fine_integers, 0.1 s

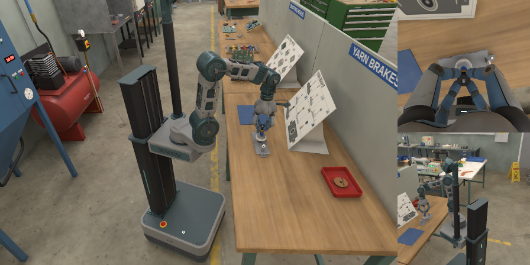R 440 135 113, 0 0 -100, -59 -81 0, 23, tips 0 -21 156, 21 0 157, 0 21 157, -21 0 157. Base. Camera 561 -870 827, -34 72 -61, 92 40 -4
44022,13549,11300,29872,-9697,-61,2307,0,-2119,15582,2104,0,15713,0,2088,15712,-2098,0,15679,0,0,0

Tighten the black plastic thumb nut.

44021,13555,11348,29916,-9581,-56,936,0,-1958,15475,1629,0,15537,50,1604,15522,-1658,0,15483,0,3,-1
